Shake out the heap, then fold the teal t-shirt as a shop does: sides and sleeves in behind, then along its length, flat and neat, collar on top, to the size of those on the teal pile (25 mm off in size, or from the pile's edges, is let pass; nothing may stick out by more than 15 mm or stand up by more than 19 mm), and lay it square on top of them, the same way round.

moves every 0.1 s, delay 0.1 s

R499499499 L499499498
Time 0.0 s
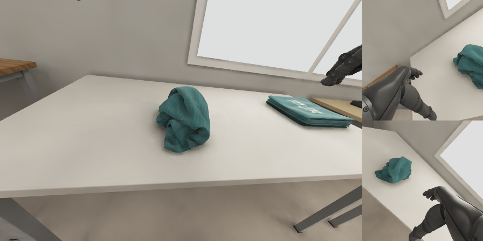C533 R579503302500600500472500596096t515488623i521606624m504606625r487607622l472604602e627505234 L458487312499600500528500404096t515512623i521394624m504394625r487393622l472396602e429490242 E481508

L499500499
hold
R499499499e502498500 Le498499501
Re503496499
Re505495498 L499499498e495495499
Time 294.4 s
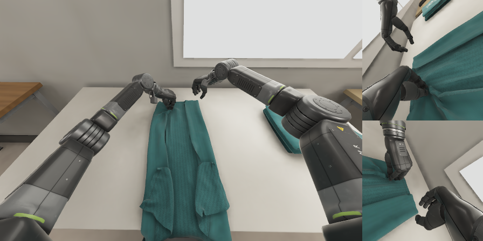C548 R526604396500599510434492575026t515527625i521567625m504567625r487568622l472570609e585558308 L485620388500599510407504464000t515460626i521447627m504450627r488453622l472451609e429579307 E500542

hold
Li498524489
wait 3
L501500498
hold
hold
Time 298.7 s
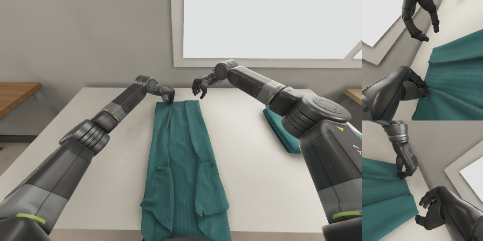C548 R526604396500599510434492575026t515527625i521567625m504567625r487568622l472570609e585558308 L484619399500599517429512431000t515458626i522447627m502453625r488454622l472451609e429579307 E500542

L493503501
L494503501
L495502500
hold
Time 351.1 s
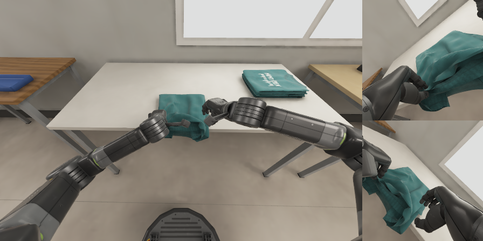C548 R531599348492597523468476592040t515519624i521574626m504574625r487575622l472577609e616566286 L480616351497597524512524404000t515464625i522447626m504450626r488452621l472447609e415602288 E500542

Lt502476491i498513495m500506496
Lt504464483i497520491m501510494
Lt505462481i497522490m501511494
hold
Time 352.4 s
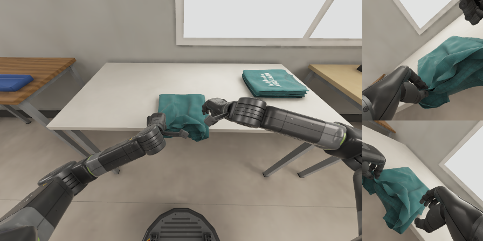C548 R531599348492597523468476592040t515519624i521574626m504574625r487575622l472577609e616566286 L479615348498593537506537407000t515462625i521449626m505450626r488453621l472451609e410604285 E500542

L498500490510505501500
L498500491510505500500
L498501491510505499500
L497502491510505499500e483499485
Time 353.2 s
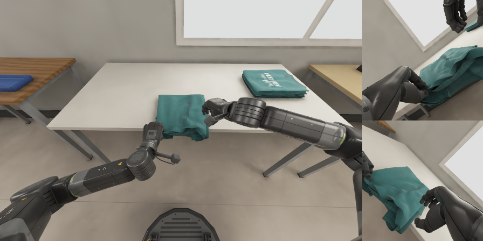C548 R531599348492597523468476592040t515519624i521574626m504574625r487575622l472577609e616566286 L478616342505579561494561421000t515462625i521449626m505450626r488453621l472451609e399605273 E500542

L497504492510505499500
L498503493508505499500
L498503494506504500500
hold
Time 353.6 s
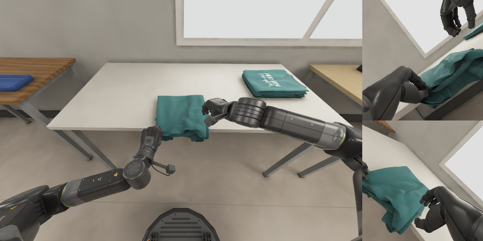C548 R531599348492597523468476592040t515519624i521574626m504574625r487575622l472577609e616566286 L477617340510571570490570430000t515462625i521449626m505450626r488453621l472451609e394605267 E500542

hold
hold
hold
hold
hold
hold
L500499499
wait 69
R495498505500499500500t500506500i500495500m500496500r500496500l500495500
R490498511500498500500t500511500i500489500m500490500r500490500l500489500
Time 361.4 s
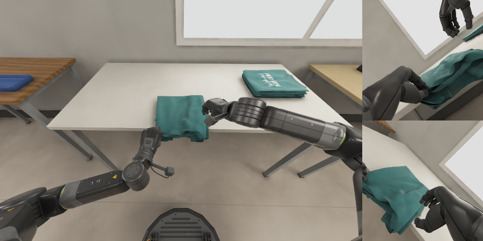C548 R531599348492597523468476592040t515519624i521574626m504574625r487575622l472577609e616566286 L477618340511570571489572431000t515462625i521449626m505450626r488453621l472451609e393605265 E500542

R483499519500497500500t500513500i500487500m500488500r500488500l500487500
R478499524499496500500t500505500i500494500m500490500r500490500l501495500
R475499527499495500500t500504500i500496500m500495500l501496500e477497521
R475498527500495500500t501502499i500496499m500499500e476496520
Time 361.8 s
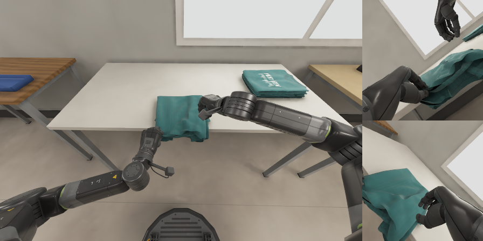C548 R525599355492597522465477591017t515531625i521562626m504563625r487563622l472565609e610567292 L477618340511570571489572431000t515462625i521449626m505450626r488453621l472451609e393605265 E500542

R475498526500495500500t501509497i500493498m500499499e475497519
R475499525500495500500t500501500i500499500m500499500e474499518
R474499525500495500500t500505499i500498500m500498500e473499518
R474500525500496500500t501508498i500497499m500497499e471499517
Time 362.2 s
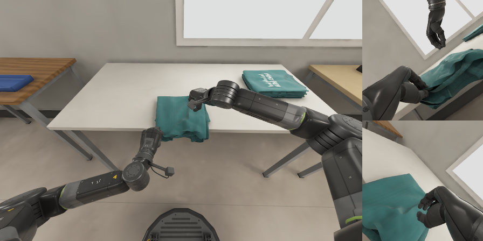C548 R515599366490598520458478588008t516536623i521557625m504561625r487561622l473563609e600565300 L477618340511570571489572431000t515462625i521449626m505450626r488453621l472451609e393605265 E500542

R473500525500497500500t500498501i500502500m501500500e470499516
R473501524501498500500m500501501
R473504523501498500500m500502501
R473506523500498500500
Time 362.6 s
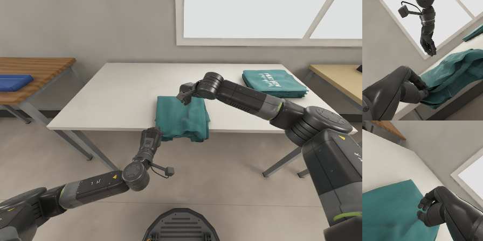C548 R504600376490598519454479586008t515536624i521559625m504560625r487561622l473563609e588565306 L477618340511570571489572431000t515462625i521449626m505450626r488453621l472451609e393605265 E500542

R473508523500498500500
R474511521500498500500
R476516519500498500500
R479520517500498500500
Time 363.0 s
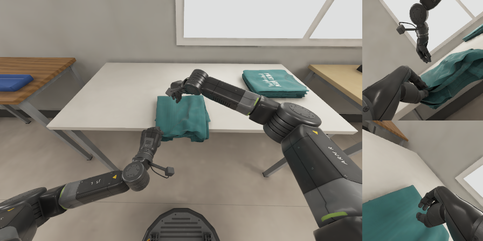C548 R493603386490598518451479585012t515533625i521560625m504561625r487561622l473563609e575566311 L477618339511570571489572431000t515462625i521449626m505450626r488453621l472451609e393605265 E500542

R486527513
R493531508501499500500
R498529503e491512498
R499521500
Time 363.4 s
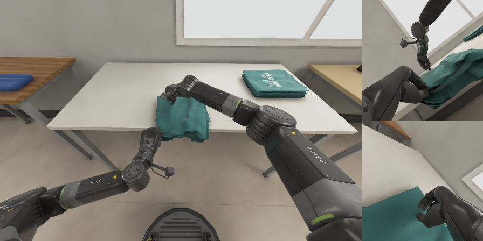C548 R487614392490598517449480584012t515533625i521560625m504561625r487561622l473563609e564570311 L477618339511570571489572431000t515462625i521449626m505450626r488453621l472451609e393605265 E500542

R501510499
R501504499
hold
hold
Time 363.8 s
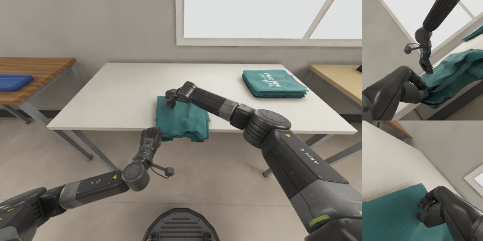C548 R486619392489598518449479584012t515534624i521560625m504561625r487561622l473563609e563572311 L477618340511570571489572431000t515462625i521449626m505450626r488453621l472451609e393605265 E500542

hold
Rt500499500
R501501500 L501499501
R501501502 L501498502
R502500504t500499500 L501498504
R502500506t500499500 L501498505
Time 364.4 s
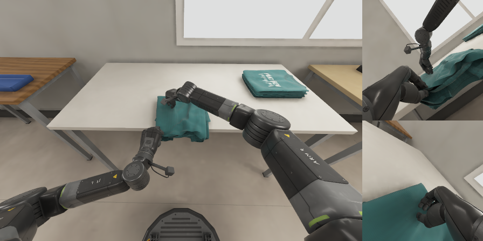C548 R486619393489598518449479584012t515534624i521560625m504561625r487561622l473563609e563572311 L477618340511570571489572431000t515462625i521449626m505450626r488453621l472451609e393605266 E500542

R502501507i500500501 L501499506
R502500508 L501499506
R503500508 L501498506
R503500507i500501500 L502498506
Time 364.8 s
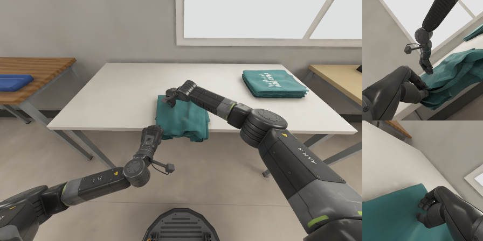C548 R487619395489598518449479584013t516533624i521560626m504561625r487561622l473563609e560572312 L478618343511570571489572431000t515462625i521449626m505450626r488453621l472451609e394605267 E500542

R502500507 L502498506e501498506
R502500507t499500501 L501498506e501497506
R502501507t498500501 L501499506e501498504
R503501507 L501499506e502499503
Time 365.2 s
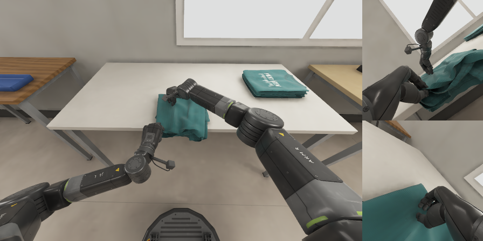C548 R487619398489598517449480584013t516533624i521560626m504561625r487561622l473563609e558571312 L478617345511570571489572431000t515462625i521449626m505450626r488453621l472451609e395604269 E500542

R503501506 L501499505e502499503
R502501505 L501498504
hold
Rt499501499
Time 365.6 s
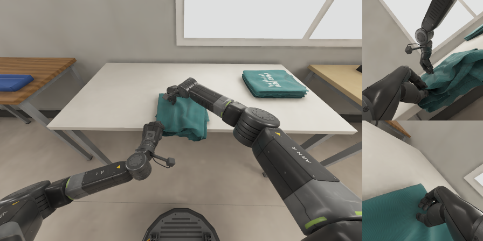C548 R487619401489598518449480584013t515532625i521560626m504561625r487561622l473563609e555571312 L478618348511570571489572431000t515462625i521449626m505450626r488453621l472451609e395604270 E500542

Ri499501499
hold
hold
Rt500502499i500501500
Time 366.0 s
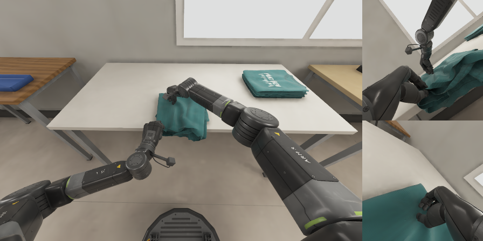C548 R487619401490598518449479584014t514533624i520561625m504561625r487561622l473563609e554571312 L478617348511570571489572431000t515462625i521449626m505450626r488453621l472451609e395604270 E500542

hold
Ri501502501r500498500l500498500 L501499499
Rt501506499i501500500m500498499r500495500l500495500 L502499499
Rt501510498i500497499m500497499
Rt501512497i500495499m500497499
R501499499t501508497
Rt501503499r500499500l500499500
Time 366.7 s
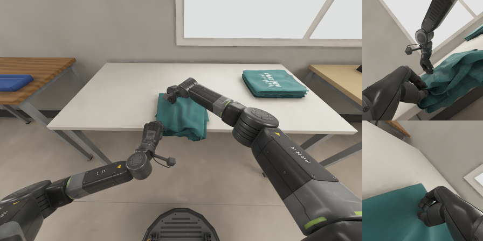C548 R488620401490598518449479584003t515541622i521559624m504558624r487556622l473558609e554571312 L478617348511570571489572431000t515462625i521449626m505450626r488453621l472451609e395604270 E500542

Rt500498501i499500500
Rt500496502i500501500l500499500
Rr500499500
Rt500496502i500502501m500500501l500499500
hold
Rt500497501r500499500
Rm500499500r500498500l500499500
hold
Rl500499500
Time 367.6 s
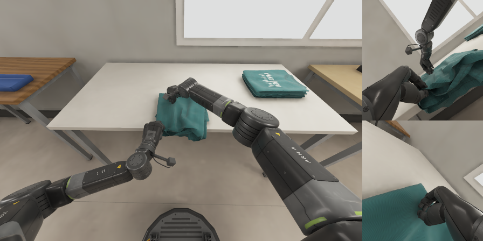C548 R488620401489598518449479584003t515540623i520559625m504557625r487553622l472556609e555571312 L478617348511570571489572431000t515462625i521449626m505450626r488453621l472451609e395604270 E500542

Rt500498501
Rt500497501
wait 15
R501492499 L500500499
R503485499 L500502498
R510478498500501500500 L499504498
R519477497500503500500 L499505498
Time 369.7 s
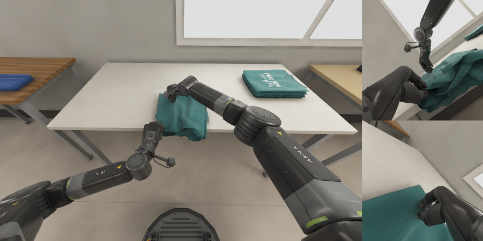C548 R488616401490598518449480584006t515538624i520559625m504557625r487553622l472555609e556570312 L478618347511570571489572431000t515462625i521449626m505450626r488453621l472451609e395604269 E500542

R528481495499504500500t500496500i501501500m500504500r500508500l500507500 L499506498
R533490493499503500500e533495498 L500506498
R536495492499503500500l500506500 L500505498
R536497492499503499500 L500503498
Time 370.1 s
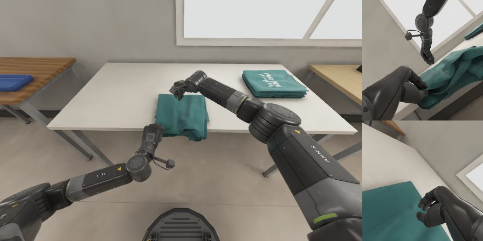C548 R499611399491598517453480586011t515534624i521560625m504560625r487560622l472561609e566567312 L477621347511570571489572431000t515462625i521449626m505450626r488453621l472451609e395605268 E500542

R537497492499503499500
R536497492499503500500
R537498492499503500500 L500499500
R535501493498504500500
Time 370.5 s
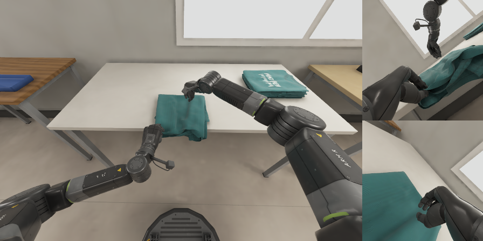C548 R513610396492598517457481588012t515534624i521560625m504561625r487561622l472563609e580567309 L477622347511570571489572431000t515462625i521449626m505450626r488453621l472451609e395605267 E500542

R527511495e518502493
R518521497
R510524499
R505520500
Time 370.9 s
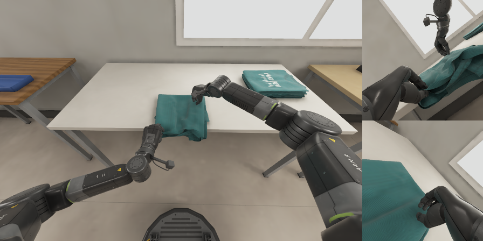C548 R523615395492598516460483590012t515534624i521560625m504561625r487561622l472563609e588569306 L477622347511570571489572431000t515462625i521449626m505450626r488453621l472451609e395605268 E500542

R501511499
hold
hold
Rt499499501
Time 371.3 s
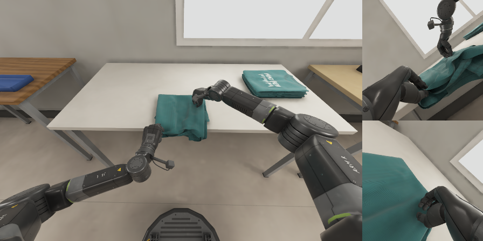C548 R524619395492598516460483590012t515534624i521560625m504561625r487561622l472563609e588571305 L477622347511570571489572431000t515462625i521449626m505450626r488453621l472451609e395605268 E500542

Rt499498501i499500500
R501501499
Lt504468485i498517492m499508495r500498501l499498500
Lt502487494i499503498m498496498r499489501l498491501
Lt500508499i500488501m499487500r500483501l499478501
Rt499497500 Lt500515500i500484500m500484500r500482500l500482500
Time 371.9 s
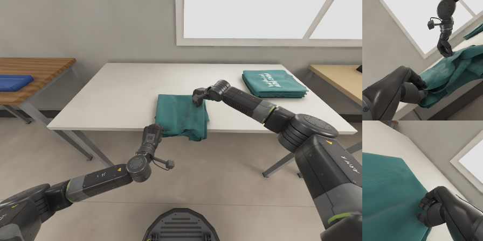C548 R524619395492598516460483590012t515534624i520560625m504561625r487561622l472563609e588571305 L477622347511570571489572431000t515461625i521447626m504448626r487450622l471448610e395605268 E500542

Lt500518501i500483500m501486500l501489499
Rt499497501i501499501 Lt500511500i500490498m500491499r500493499l502495499
Lt500503500i500497499m500496500
Lr500498500
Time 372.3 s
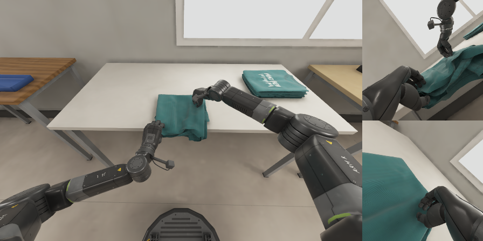C548 R524619395492598516460483590012t515534624i521560626m504561625r487561622l472563609e588571305 L477622347511570571489572431031t515477624i521430625m504431625r487432621l472430610e395605268 E500542

Rt499497501
hold
Ri500500499
hold
Rt499496500
hold
Ri499501500
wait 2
L500498496
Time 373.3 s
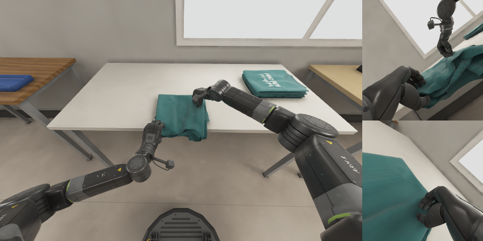C548 R524619395492598516460483590012t515533624i521560625m504561625r487561622l472563609e588571305 L477622347511570571489572431031t515476625i521430625m504430626r487430622l473428609e395605268 E500542

R501501500 L500498494
R501501501 L500498491
R501501502 L500498488
R501501503t498497501 L500499487
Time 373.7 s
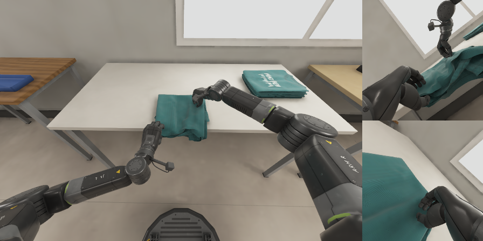C548 R524619395492598516460483590013t515533624i520560625m504561625r487561622l472563609e588571305 L477621345511570571489572431031t515476625i521430625m504430626r487430622l473428609e394605267 E500542

R501501503i501501500 L499499487501500500500
R500501503t498498501 L498499488502502499500e491497493
R501502503 L496500488504505499500e486493491
R501502503 L493501489506508498500
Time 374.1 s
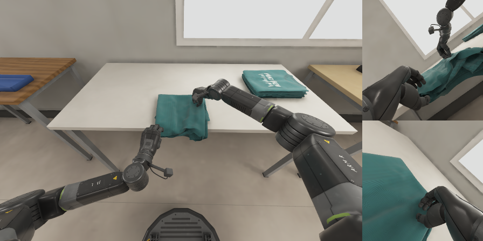C548 R524619397492598515460483590015t515531625i521560625m504561625r487561622l472563609e586571306 L476621340513568572488573433031t515476625i521430625m504430626r487430622l473428609e392605264 E500542

R501502503t499500501i500500501 L490502490507510498500
R501501503t499500500 L489503492507510498500
R501502503 L489504494506509498500
R501502503t499501499 L490503495505507499500
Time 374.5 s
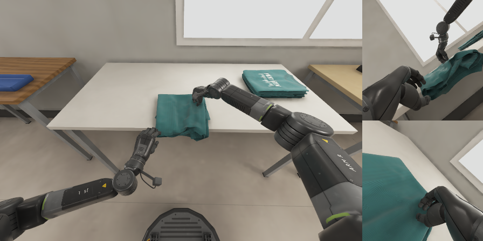C548 R524619398492599515460483590014t515532625i521560626m504561625r487561622l472563609e585571307 L474621337523562575483578440031t515476625i521430625m504430626r487430622l473428609e385600258 E500542

L493502496504505499500
L496500498
hold
Rt499501500
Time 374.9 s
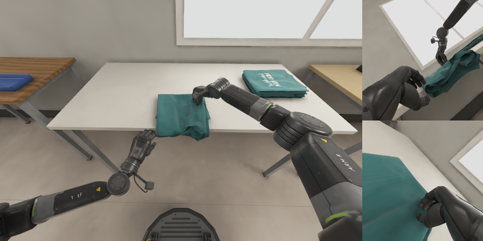C548 R524619399492599515460483590013t515532624i521560626m504561625r487561622l472563609e585571307 L471622335529557577480582446031t515476625i521430625m504430626r487430622l473428609e381597254 E500542

hold
Ri499500499
R501497500501501500500t500495500i499507499m500505500r500506500l500506500 Lt500505500i500495500m500495500r500495500l500494500
R502489499501501501500t500487500i499514499m500511500r500509500l500510500 L501500500501499500500t500511500i500489500m500490500r500489500l500490500
R504478497503501504500t500479499i500520499m500514500r500515500l500512501 L502500499502498500500t500516500i500485500m500485500r500487500l500484500
R505466494504502507500t500473498i500518500m500515500r500517500l500514500 L502500498503497500500t500518500i500483500m500483500r500485500l500484498
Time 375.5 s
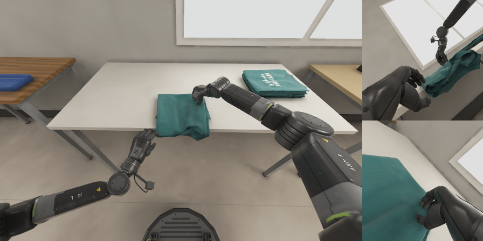C548 R524617399492598516460482590022t515529624i520566625m504565625r487566622l472568609e585570306 L471622335529557577480582446039t515480625i521426625m504426626r487425622l473423610e381598254 E500542

R507463488507503509500t500480499i501516500m500516500r500514501l500519499 L502500498503496500500t500518500i500483500m500482500r500483500l500485496
R508469482509502511500t500485500i501515501m500518500r500519500l500519497e533499483 L501501498503496499500t500515500i500486500m500485500r500484500l500490496
R509477475511502512500t500489501i500515501m500520500r500519500l500517495 L501501499503496499500
R509480469511502513500t500492501m500514500 L502501499503496500500l499496498
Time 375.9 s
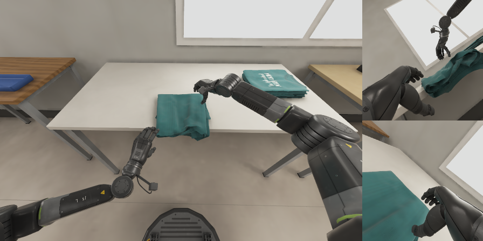C548 R526605395482595525466470589070t515503624i521589625m504586625r487585622l472590609e596569302 L471623335525554580483584449083t514502625i521404626m504404626r487405622l473404607e383601254 E500542

R509482463511502513500i500505500 L502501499503495500500
R510485459511501513500 L502501499503496499500
R509488458511501512500 L501501499503496499500l500498499
R509491457511502512500l500499500 L501501499504496500500
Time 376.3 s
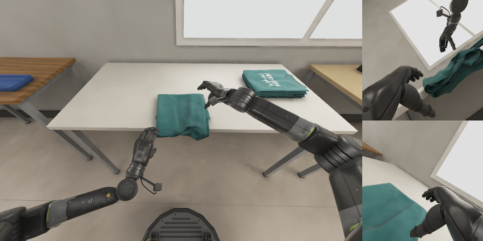C548 R529597380465584542476449583090t515495625i521599626m504599625r487600622l472599605e609576289 L471623335521550584487587452090t514506625i521401625m504400626r487401622l472403606e386604253 E500542

R508493457511502512500 L501501499503496500500
R508497457512501512500l501499501 L501500499503496500500
R508502457513500510500 L501500499503495499500
R508507457513500508500e507533447 L501501499504495499500
